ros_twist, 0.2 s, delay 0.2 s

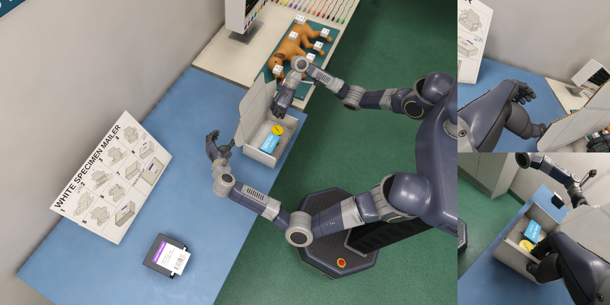R 533 -114 869, 1 11 -99, -1 99 11, 3, tips 16 36 124, 22 54 125, 3 55 124, -13 55 122, -28 55 110. L 672 172 964, 0 -93 -36, -100 0 0, 58, tips 15 -10 125, 21 -83 125, 4 -84 125, -13 -84 122, -27 -86 109. Base. Camera 359 682 1923, 24 -42 -88, -87 -50 0

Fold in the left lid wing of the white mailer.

right_twist: {linear: {x: 0.000, y: 0.000, z: 0.000}, angular: {x: 0.00, y: 0.00, z: 0.00}}
right_gripper: {position: 0.000}
right_thumb: {thumb_x: 0.000, thumb_y: 0.000, thumb_z: 0.000}
right_index: {index_x: 0.000, index_y: 0.000, index_z: 0.000}
right_middle: {middle_x: 0.000, middle_y: 0.000, middle_z: 0.000}
right_ring: {ring_x: 0.000, ring_y: 0.000, ring_z: 0.000}
right_little: {little_x: 0.000, little_y: 0.000, little_z: 0.000}
left_twist: {linear: {x: -0.126, y: -0.025, z: -0.010}, angular: {x: 0.00, y: 0.00, z: 0.00}}
left_gripper: {position: 0.058}
left_thumb: {thumb_x: 0.000, thumb_y: 0.000, thumb_z: 0.000}
left_index: {index_x: 0.000, index_y: 0.000, index_z: 0.000}
left_middle: {middle_x: 0.000, middle_y: 0.000, middle_z: 0.000}
left_ring: {ring_x: 0.000, ring_y: 0.000, ring_z: 0.000}
left_little: {little_x: 0.000, little_y: 0.000, little_z: 0.000}
cmd_vel: {linear: {x: 0.000, y: 0.000}, angular: {z: 0.00}}
